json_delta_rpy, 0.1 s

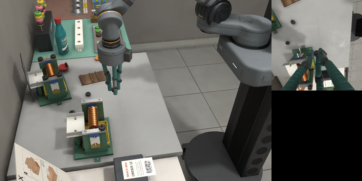R 600 34 146, 0 0 -100, -83 -56 0, 22. Base. Camera 649 866 821, -12 -76 -64, -99 16 0

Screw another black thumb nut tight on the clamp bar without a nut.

{"arm": {"position": {"x": 17.3, "y": 10.0, "z": 4.1}, "rotation": {"roll": 0.0, "pitch": 0.0, "yaw": 7.4}, "grip": 0.14}}
